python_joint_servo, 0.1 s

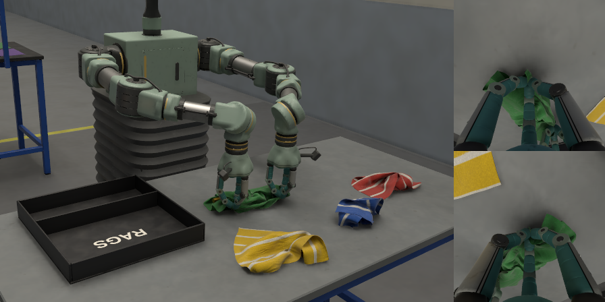R joints 88 12 -96 60 -120 100 14, 616 -76 31, 0 0 -100, -100 -6 0, 1, tips 0 -6 147, 7 6 146, -9 5 146. L joints 87 9 -95 52 -120 101 12, 632 81 30, -1 0 -100, 100 0 -1, 0, tips 0 5 147, 8 -7 147, -5 -3 145. Torso joints 346. Base. Camera 1646 -884 655, -75 57 -34, 59 81 4
right.servo_j([1.529, 0.208, -1.670, 1.049, -2.092, 1.743, 0.250])
right.gripper.move(0.001)
right.move_thumb(0.000, -0.006, 0.147)
right.move_index(0.007, 0.006, 0.146)
right.move_middle(-0.009, 0.005, 0.146)
left.servo_j([1.521, 0.165, -1.661, 0.913, -2.097, 1.767, 0.203])
left.gripper.move(0.000)
left.move_thumb(0.000, 0.005, 0.147)
left.move_index(0.008, -0.007, 0.147)
left.move_middle(-0.005, -0.003, 0.145)
torso.move(0.346)
base.move(0.000, 0.000, 0.000)

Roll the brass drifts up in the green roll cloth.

right.servo_j([1.555, 0.208, -1.675, 1.056, -2.088, 1.770, 0.260])
right.gripper.move(0.032)
right.move_thumb(0.000, 0.020, 0.129)
right.move_index(-0.023, -0.013, 0.119)
right.move_middle(0.023, -0.012, 0.120)
left.servo_j([1.544, 0.179, -1.663, 0.946, -2.092, 1.789, 0.212])
left.gripper.move(0.033)
left.move_thumb(0.000, -0.022, 0.128)
left.move_index(-0.022, 0.013, 0.120)
left.move_middle(0.023, 0.013, 0.122)
